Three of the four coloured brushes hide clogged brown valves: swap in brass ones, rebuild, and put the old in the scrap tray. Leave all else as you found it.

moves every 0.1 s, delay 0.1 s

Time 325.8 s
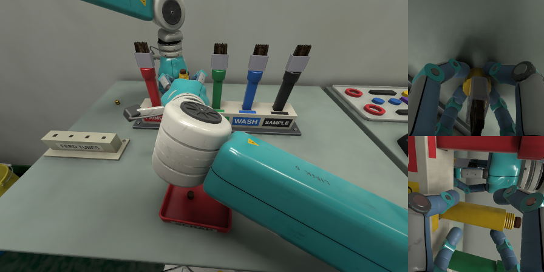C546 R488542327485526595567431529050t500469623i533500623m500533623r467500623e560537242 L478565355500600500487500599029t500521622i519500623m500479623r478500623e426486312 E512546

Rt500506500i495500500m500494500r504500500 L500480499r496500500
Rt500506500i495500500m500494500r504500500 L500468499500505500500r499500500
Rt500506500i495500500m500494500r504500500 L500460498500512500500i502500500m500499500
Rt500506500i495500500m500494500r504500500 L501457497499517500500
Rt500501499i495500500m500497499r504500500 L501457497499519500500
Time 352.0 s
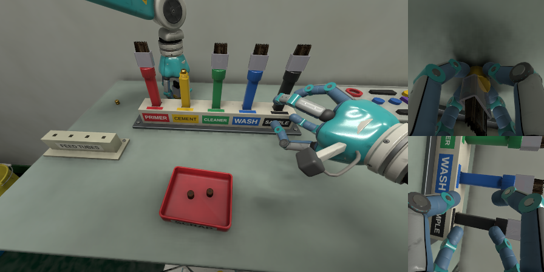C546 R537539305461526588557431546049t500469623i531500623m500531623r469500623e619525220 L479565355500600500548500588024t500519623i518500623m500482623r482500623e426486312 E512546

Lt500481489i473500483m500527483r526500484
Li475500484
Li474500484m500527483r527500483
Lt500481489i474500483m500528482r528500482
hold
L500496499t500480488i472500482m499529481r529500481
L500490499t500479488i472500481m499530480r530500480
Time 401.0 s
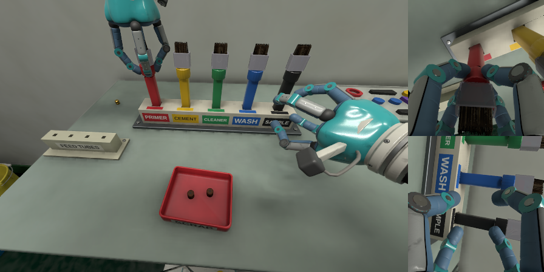C546 R537539305461526588557431545049t500469623i531500623m500531623r469500623e620525220 L470532330500600500592500540020t500517622i517500623m500483623r483500623e402465310 E512546

L500498500501444500500
L500498500501445500500
L500498499501445500500
L500498499501444500500
L500498499501443500500
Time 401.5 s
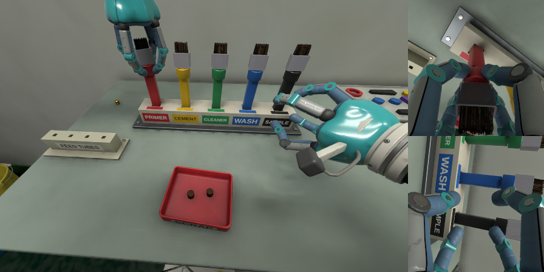C546 R537539305461526588557431545049t500469623i531500623m500531623r469500623e620525220 L470532330500600500513500599020t500517622i517500623m500483623r483500623e402464310 E512546

L500498499501444500500
L500498499501445500500
L499498500501444500500e500499500
L499498500501448500500
L500499499500467500500
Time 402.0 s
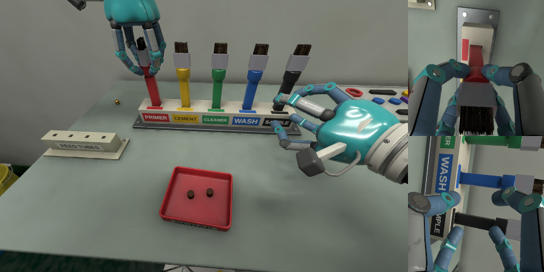C546 R537539305461526588557431546049t500469623i531500623m500531623r469500623e619525220 L470532330500600500420500561020t500517622i517500623m500483623r483500623e402465310 E512546

L500499499500488500500
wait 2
Lt500477486i467500477m500533476r533500477
Lt500492496i487500494m500513494r513500494
Lt500501500i501500500m500499500r499500500
Lt500502500i502500500m500498500r498500500
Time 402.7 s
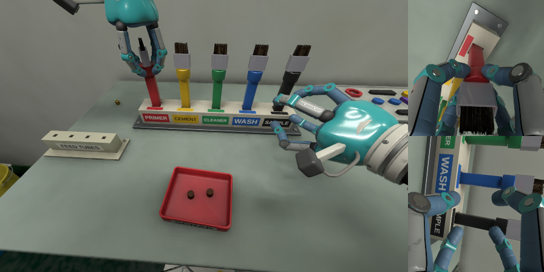C546 R536540305461526588557431546049t500469623i531500623m500531623r469500623e619525220 L470532330500600500406500535021t500517622i518500623m500483623r482500623e402465310 E512546

Lt500503500i503500500m500497500r497500500
Lt500503500i503500500m500497500r497500500
Lt500505500i505500500m500494500r495500500
Lt500503500i504500500m500496500r496500500
Lm500497500
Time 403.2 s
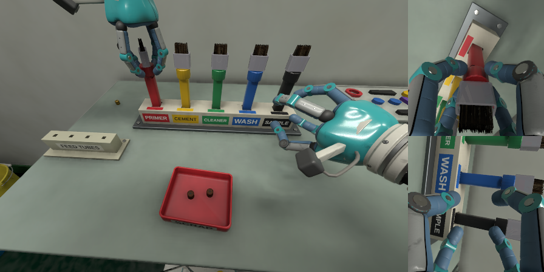C546 R536539305461526588557431545049t500469623i531500623m500531623r469500623e619525220 L470532331500600500406500535030t500522623i522500623m500478623r478500623e402465310 E512546

Li501500500
L500499499500504500500
L500499499500523500500
L500499499500544500500t500501500
L500498499499554500500
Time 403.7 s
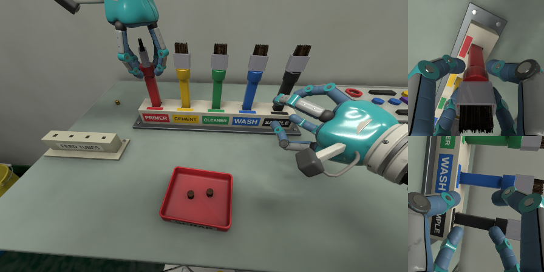C546 R537539305461526588557431545049t500469623i531500623m500531623r469500623e619525220 L470532330500600500412500548035t500524623i525500623m500476623r475500623e402465310 E512546

L499498499499555500500
L500499500500555500500e499495500
L500499500500556500500
L500498499500556500500
L499498499500555500500
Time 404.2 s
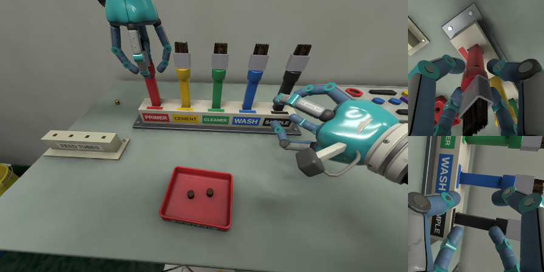C546 R537539305461526588557431545049t500469623i531500623m500531623r469500623e619525220 L470532331500600500496500600036t500525623i525500623m500476623r475500623e402464310 E512546

L499499499500556500500
L500499499499556501500
L500499499499556501500
L500498500500555500500
L500499500500556500500
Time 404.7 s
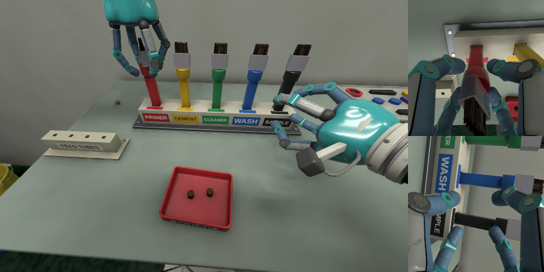C546 R537539305461526588557431545049t500469623i531500623m500531623r469500623e619525220 L470532330500600500584500554036t500525623i525500623m500476623r475500623e402464310 E512546

L500499499499557500500
L500499499499556500500e499497500
L500498499500556500500
L500498499500555500500
L500499499499555500500
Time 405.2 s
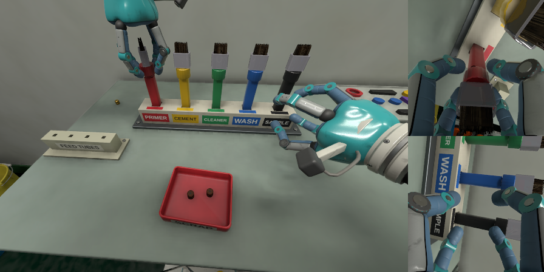C546 R537539305461526588557431545049t500469623i531500623m500531623r469500623e619525220 L470532330500600500589500455036t500525623i525500623m500476623r475500623e402464310 E512546

L499499500499556500500
L500499500500556500500
L500499499500556500500
L500499499500553501500
L500498499500533501500
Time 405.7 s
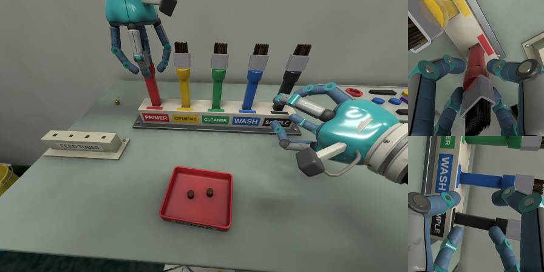C546 R537539305461526588557431546049t500469623i531500623m500531623r469500623e619525220 L470532330500600500506500400036t500525623i525500623m500476623r475500623e402464310 E512546

L500498499500512500500
hold
hold
Lt500497500i496500500m500504500r505500500
L500499500500498500500t500496500i495500500m500505500
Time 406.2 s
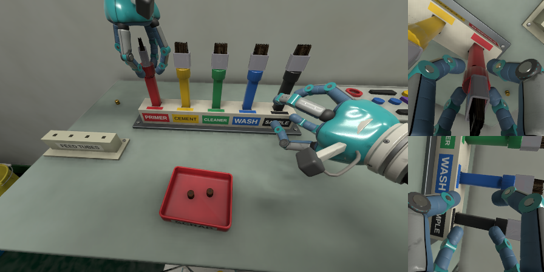C546 R537539305461526588557431545049t500469623i531500623m500531623r469500623e619525220 L470532330500600500477500403036t500525623i525500623m500476623r475500623e402464310 E512546

L500499500500497500500t500496500i495500500m500505500r505500500
L500499499500493500500t500496500i495500500m500505500r506500500
L500498499500475500500t500496500i495500500m500505500r506500500e500497501
L500498499500455500500t500496500i495500500m500505500r503500500
L499499500501446500500t500494497i490500495m500510495r510500495
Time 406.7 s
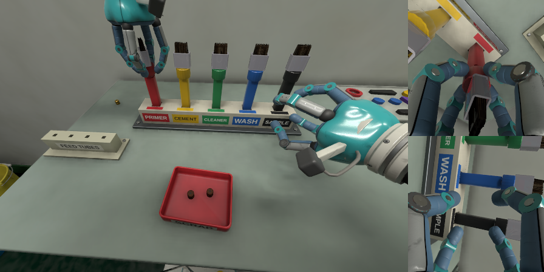C546 R537539305461526588557431545049t500469623i531500623m500531623r469500623e620525220 L470532330500600500504500400025t500520623i519500624m500481624r481500624e402464310 E512546

L499499499501444500500t500482490i473500483m500526483r527500482
L500499499501444499500t500474482i463500470m500537470r538500469
L500498499501444499500t500479487i469500478m500531478r532500477e500498501
L500498499500445500500m500530480r531500479
L500498500500445500500
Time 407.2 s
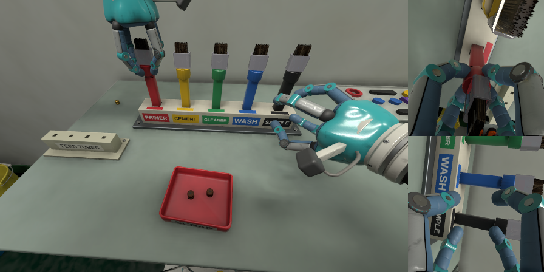C546 R537539305461526588557431546049t500469623i531500623m500531623r469500623e620525220 L470532330500600500589500454021t500518622i517500623m500483622r483500623e402464310 E512546

L500498500501445500500
L500498499501445500500
L500498499501444500500
L500498499501443500500
L500498499501444499500e499497500
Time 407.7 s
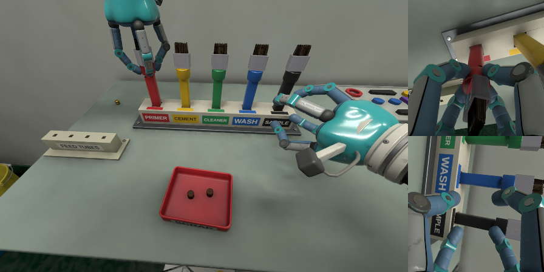C546 R537539305461526588557431546049t500469623i531500623m500531623r469500623e619525220 L470532330500600500585500553021t500518622i517500623m500483622r483500623e402465310 E512546

L500498499501444499500
L500498500501444500500
L500498500500445500500
L500498500500445500500
L500498500501444500500
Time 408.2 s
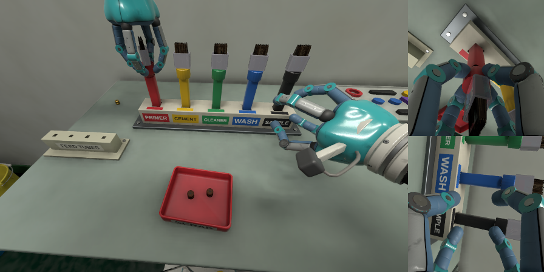C546 R536539305461526588557431546049t500469623i531500623m500531623r469500623e619525220 L470532330500600500497500600021t500518622i517500623m500483622r483500623e402464310 E512546

L500498499501444500500
L500498499501444500500
L499498499501445500500e500499500
L499498499501449500500
L500495499500469500500
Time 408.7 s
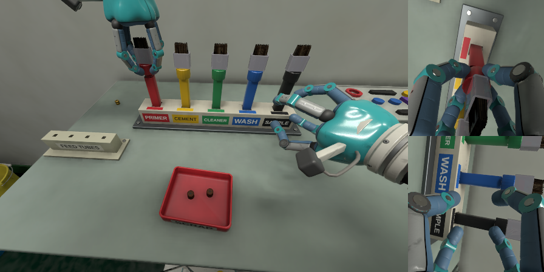C546 R537539305461526588557431545049t500469623i531500623m500531623r469500623e619525220 L470532330500600500413500549021t500518622i517500623m500483622r483500623e402465309 E512546

L500490499500488500500t500478487i468500477m500531478r533500477
L500484500t500479488i469500478r532500478
L500480499t500480488i469500479m500530480r531500479
L500479499
L499480499
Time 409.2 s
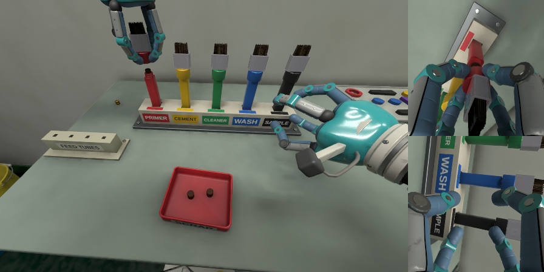C546 R537539305461526588557431545049t500469623i531500623m500531623r469500623e619525220 L470525330500600500405500531021t500518622i517500623m500483622r483500623e402462309 E512546

L500488499
L500495499
hold
hold
R488499500t500495500i505500500m500505500r495500500 L501500511
R474499502t500491500i509500500m500510500r490500500 L501503523500502500500
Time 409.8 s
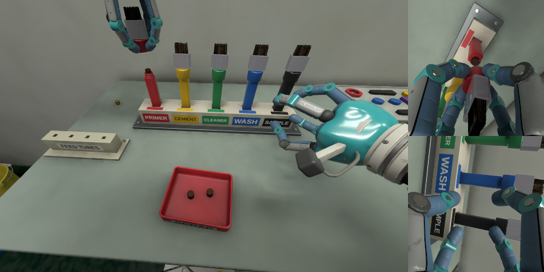C546 R536539305461526588557431546049t500469623i531500623m500531623r469500623e619525220 L470521330500600500405500532021t500518622i517500623m500483622r483500623e401460309 E512546

R461499504e470519519 L502514531500508500500
R453499504i506500500e462520523 L502524534500513500500
R448498504e455520523 L502535530500516500500t500478487i468500477m500531478r532500477
R447499503e453517520 L501542522500516500500t500476484i464500472m500535473r536500472
R446498503e451514519 L500547515500516500500t500473481i462500468m500537469r538500468
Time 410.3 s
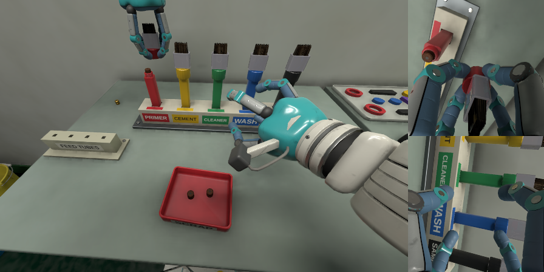C546 R516539307461526588557431545067t500460623i540500623m500540623r460500623e602534229 L471531346500600500412500547021t500518622i517500623m500483622r483500623e408466312 E512546

R447499504e450511516 L500547510501516500500t500472480i461500466m500539467r539500466
R448499506500501500500e449507514 L500546505501516500500
R449499508500502500500e448503513 L500541503500514500500i461500466
R453501515500502500500e450498514 L500532501500510500500t500474482i463500469m500536470r537500469
R460502522500502500500e456494515 L500521500500506500500t500480488i469500478m500530479r531500479
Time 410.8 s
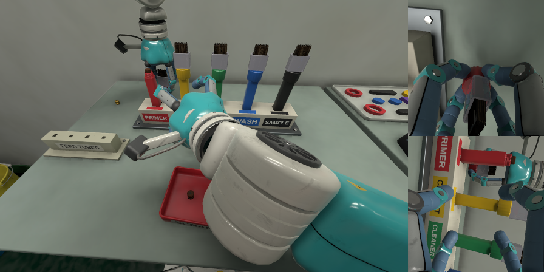C546 R487540310462526589558431544067t500460623i540500623m500541622r459500623e574539238 L471557352500600500429500571021t500518622i517500622m500483622r483500622e415481312 E512546

R471501523500502501500e467491515 L500514499501503500500i470500479m500530480
R482501519e481489518 L500510499
R489500516500501500500e491486521
R493499514500501500500e494486520
R497498508e497491512 L500499499t500477486i466500475m500533476r534500475
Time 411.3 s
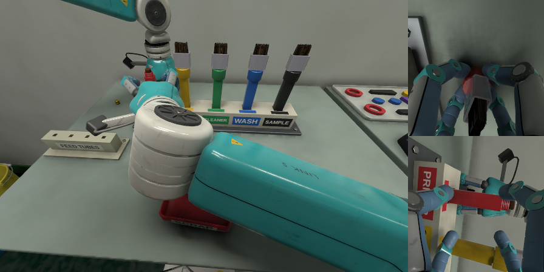C546 R472541321465525590559432542067t500460623i541500623m500541622r459500623e558534248 L471565352500600500433500575021t500518622i517500622m500483622r483500623e417485311 E512546

Re500497504 Lt500480488i469500479m500530480r531500479
R500499499 Lt500479487i468500477m500531478r532500477
Lt500480488i469500479m500530480r531500479
R499499500t500504500i496500500m500496500r504500500 Lt500484492i476500486m500524486r524500486
R498500503i495500500e498497504 Lt500495497i491500496m500509496r509500496
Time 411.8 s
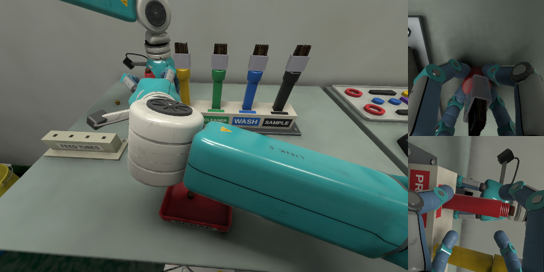C546 R471541323466526590560432542067t500460623i540500623m500541622r459500623e558532251 L472565352500600500433500574021t500518622i517500622m500483622r483500623e417485311 E512546

R496501506t500504500m500495500r505500500e497494508 Lt500501500i501500500m500499500r499500500
R495502508t500504500i495500500m500496500r504500500e496492510 Lt500502500i502500500m500498500r498500500
R495502508t500504500i495500500m500496500r504500500e496492510 Lt500503500i503500500m500497500r497500500
R497501507t500504500i495500500m500496500r504500500e497492509 Lt500504500i503500500m500496500r497500500
R498500505t500504500i495500500m500496500r504500500e498493508 L500497500t500507500i507500500m500491500r492500500
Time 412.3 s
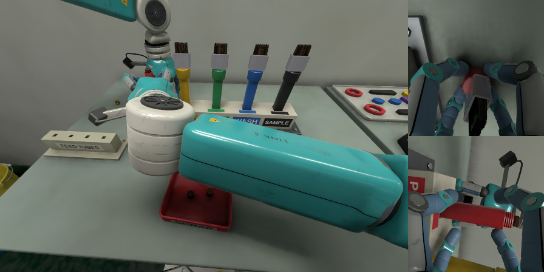C546 R469542327466526590560432542055t500466623i534500623m500535623r465500623e556528255 L472565352500600500433500574028t500522622i520500623m500480623r480500623e417485311 E512546

Rt500504500i495500500m500496500r504500500e499496505 L500489500500501500500t500504500m500493500
R500499500t500504500i495500500m500496500r504500500 L500480499500503500500
Rt500504500i495500500m500496500r504500500 L500477499500509500500t500501500r498500500
Rt500504500i495500500r504500500 L500479498500515500500t500501501
Rt500504500i495500500m500496500r504500500 L500478499500518500500
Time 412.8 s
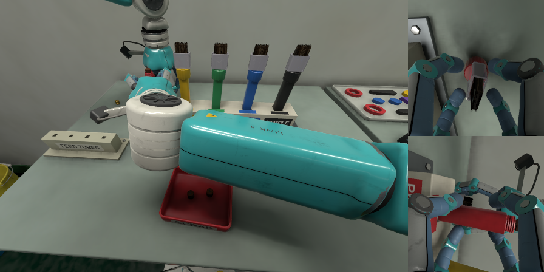C546 R469543328466526590560432542043t500472623i527500623m500529623r471500623e556527257 L472558352500600500441500580040t500527622i527500623m500473623r473500623e416481312 E512546

Rt500504500i495500500r504500500 L500478499499519500500
Rt500504500i495500500m500496500r504500500 L500479498499518500500
Rt500499500i495500500m500501500r504500500 L499479498500518500500
Ri495500500r504500500 L500479497500518500500
Ri499500500m500501500r504500501 L500479497500518500500
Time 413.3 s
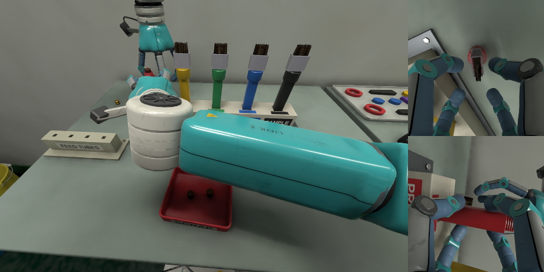C546 R469543328466526590560432542040t500475623i521500623m500528623r476500623e556527257 L471547351500600500472500596041t500527623i527500623m500473623r473500623e413475312 E512546

Rr504500500 L500479496500518500500
Rr505500500 L499479496500518500500
Rt500512496i481500491m500483494r516500492 L499479495500518500500
Rt500524488i466500477m500467482r531500479 L500479494499519500500
Rt500531481i457500464m500459471r540500466 L500480493499519500500
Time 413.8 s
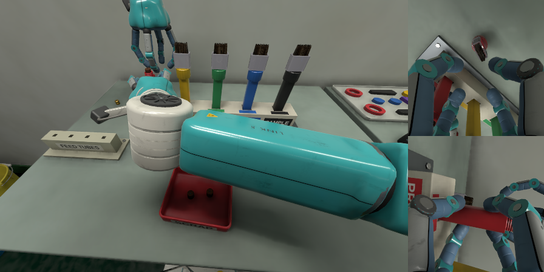C546 R469543328466526590560432542034t500476622i519500623m500524622r479500623e556527257 L471536349500600500506500600041t500527623i527500623m500473623r473500623e410469312 E512546

Rm500464474r540500465 L499480493500518500500
Rt500525485i461500469m500468479r539500469 L499482490500517500500
Rt500519490i468500477m500475486r532500478 L499483487500518500500
Rt500521489i465500474m500472484r535500474 L499487484500518500500
Rt500524486i462500469m500469480r538500469 L499492482500518500500e492492497
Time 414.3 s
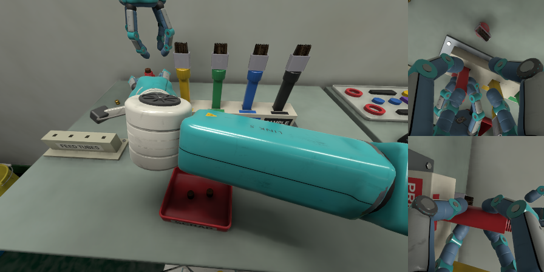C546 R469543328466526590560432542030t500478621i518500623m500522621r480500623e556527257 L471527344500600500540500592041t500527623i527500623m500473623r473500623e407464311 E512546

Rt500519490i467500477m499475486r533500477 L499496480500518500500
Rt500521488i465500473m499472483r535500473 L499499480499518500500
Rt500524486i462500469m499469480r538500469 L498503480499519500500
Rt500523487i463499470m499470481r537499470 L498506481500517500500
Rt500524486i462499469m499469480r538499469 L499509485500512500500
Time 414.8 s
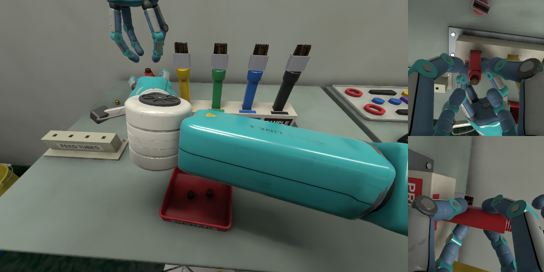C546 R469543328466526590560432542030t500479621i518500623m500522621r480500623e556527257 L470527334500600500569500573041t500527623i527500623m500473623r473500623e403462310 E512546

Rt500526483i459499464m499466476r541499464 L499511491500506500500
Ri459499464m499466476r541499464 L500507495
Ri459499464m499466476r541499464
Rt500526484i460499464m499466476r540499466 L500499499500500500500
Ri459499464m499466476r540499466
Rt500524486i461499467m498468478r538499468 Lt500495500i496500500m500503500r504500500
R499499499t500521488i464499471m498471482r536499472 L500502499i495500500m500504500r505500500
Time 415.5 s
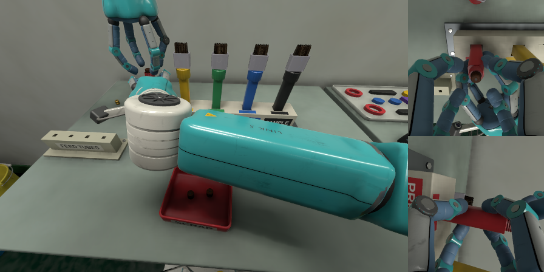C546 R469543328466526590559432542029t500479621i518500623m500522621r480500623e556527257 L470531330500600500575500567041t500527623i527500623m500473623r473500623e402464309 E512546

R499500499t500519490i466499474m498473485r534499475 L500504499t500494500
Rt500518491i467499476m498475486r532499477 L500504499t500495500i495500500m500504500r505500500
Rt500517492i468499478m498476488r531499479 L500502499t500495500i495500500m500504500r505500500
Ri469499479m498477488r530499479 L499501499t500495500i495500500m500504500r505500500
Rt500516492i470499479m497478489r529499480 Lt500495500i495500500m500504500r505500500
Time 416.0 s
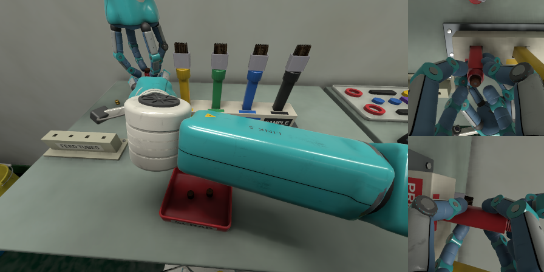C546 R469543328466526591560431542030t500478621i518500623m500522621r480500623e555527257 L470533330500600500574500567027t500519623i520500623m500478623r480500623e402465310 E512546

Rt500516493i470498480m497478489r529498481 Lt500495500i495500500m500504500r505500500
Ri470498480m497479490r529498481 L500498499t500495500i495500500m500504500r505500500
Ri471498480m497479490r528498481 Lt500495500i495500500m500504500r505500500
Ri471498481m497479490r528498482 Lt500500499i495500500m500504500r505500500
Rt500516493i471498481m497480490r528498482 Lt500500499i494500500m500505500r505500500
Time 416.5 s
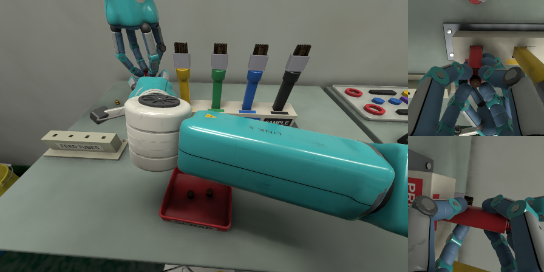C546 R469543328466526591560431542031t500478622i518500623m500522621r480500623e555527257 L470533330500600500574500567016t500513624i514500624m500484623r486500623e402465310 E512546

Ri471498481m497480490r528498482 Li499500499m500505500r501500499
Ri471498481m497480490r528498482 Lm500505500r500500499
Ri471498481m497480491r528498482 Lt500495498i490500495m500506497r509500496
Ri471498481m496480491r528498482 Lt500488494i479500489m500516490r520500490
Ri471498481m496480491r528498482 Lt500481489i471500481m500525482r528500482
Ri471498481m496480491r528498482 Lt500487492i478500486m500518488r521500487
Ri471498480m496480490r528498481 Li479500487r520500487
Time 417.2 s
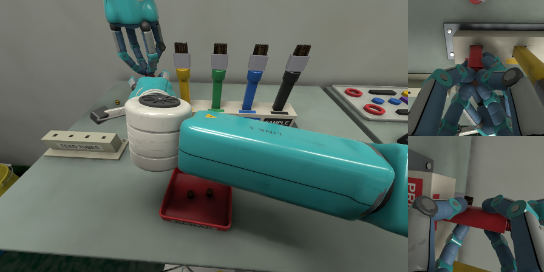C546 R469543328466526591560431542031t500478622i518500623m500522622r480500623e555527257 L470532330500600500575500567005t500508621i510500623m500490622r491500622e402465310 E512546

Ri471498480m496480490r528498481 L499501499500502500500t500490493i477500485m500519487r521500485
Ri471498481m496480491r528498482 L499500499500510500500t500489493m500520487r522500485
Ri471498481m496480491r528498482 L500499499500520500500t500488492i475500483m500521486r523500484
Ri471498481m496480491r528498482 L500498500499535500500t500487491i475500482m500522485r524500483
Ri471498481m496480491r528498482 L500498500499547500500t500486491i474500481m500523484r525500482
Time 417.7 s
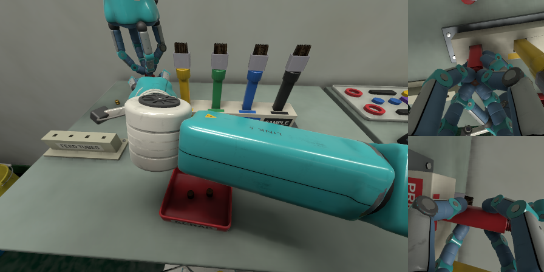C546 R469543328466526591560431542031t500478622i518500623m500522622r480500623e555527257 L470532330500600500587500549006t500509621i510500623m500490622r491500622e402465310 E512546

Ri471498481m496480491r528498482 L500497500500552500500t500485490i472500480m500524483r527500480
Ri471498481m496480491r528498482 L500497499500553500500t500484489i471500478m500525481r528500478
Ri471498481m496480490r528498481 L500496499500546500500t500486491i474500481m500522484r525500482
Ri471498481m496480490r528498481 L500496499500532500500t500484489i471500478m500524482r528500479
Ri471498481m496481491r528498481 L500495500500501500500t500483488i470500476m500525481r529500477e501496501
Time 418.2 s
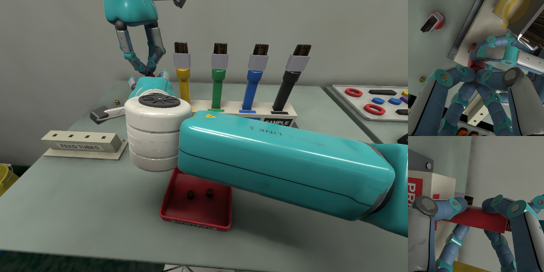C546 R469543328466526591560431542031t500478622i518500623m500522622r480500623e555527256 L470532330500600500593500463005t500509621i510500623m500490621r491500623e402465309 E512546

Rt499516492i471497481m496481491r528497481 L500495499500470500500m500524482e501495500
Rt499516492i472497481m496481491r528497481 L500495499501454500500e500497500
Rt499516492i472497481m495481491r528497481 L500496499501450500500e500499500
Ri472497481m495481491r528497481 L499497500500450499500t500485490i473500479m500521485r526500480e500500500
Ri472497481m495481491r528497481 L499496500500454499500t500483489i470500477m500524483r528500478
